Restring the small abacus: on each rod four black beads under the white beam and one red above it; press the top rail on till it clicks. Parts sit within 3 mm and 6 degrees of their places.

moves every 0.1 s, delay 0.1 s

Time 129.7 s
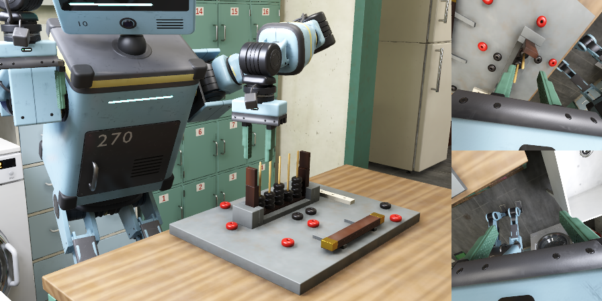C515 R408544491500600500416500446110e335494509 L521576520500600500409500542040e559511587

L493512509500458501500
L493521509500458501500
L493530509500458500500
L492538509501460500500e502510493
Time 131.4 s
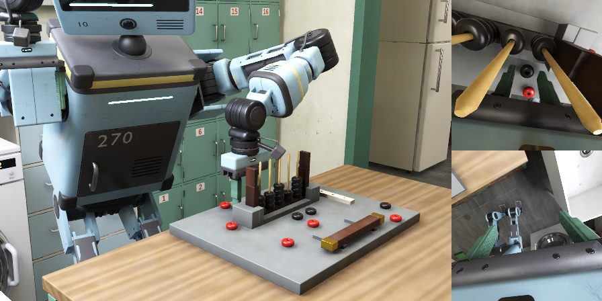C515 R409544491499600500416500446110e335494509 L515609528500600500429500429040e562523581

hold
hold
hold
L500500500500500500482
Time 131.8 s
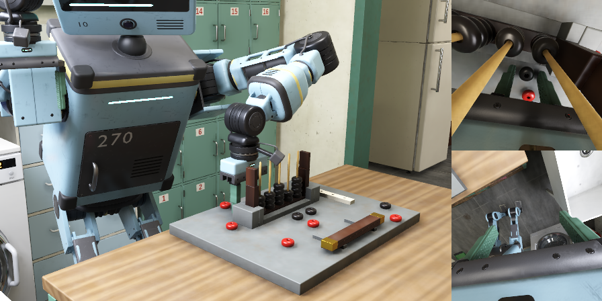C515 R409544491499600500416500446110e335494509 L514611528500600500429500430040e562524580

hold
hold
hold
L500492500500501500500
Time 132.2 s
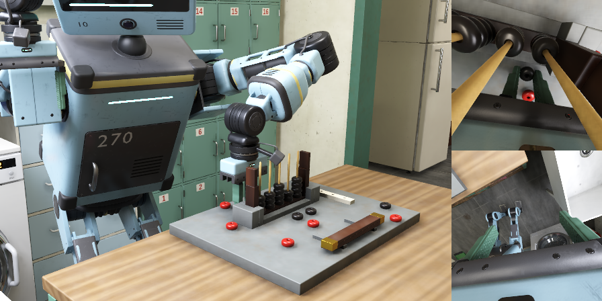C515 R409544491499600500416500446110e335494509 L514611528500600500429500430025e562524580

L500478500500502500497
L501464499500506500500e498482510
L502455497500513500500e498479513
L504452495500521500500e498481513
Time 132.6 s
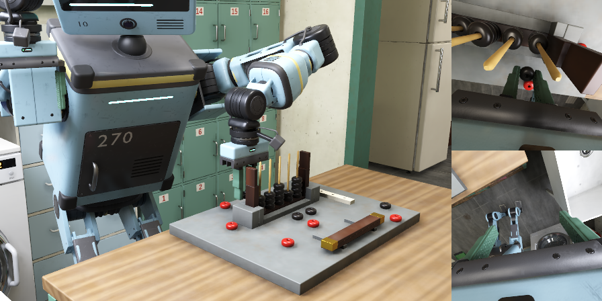C515 R409544491499600500416500446110e335494509 L515600528500600500424500435025e562520583

L506453493500530500500
L508458492500538500500
L508467491500541500500
L508475491500542499500
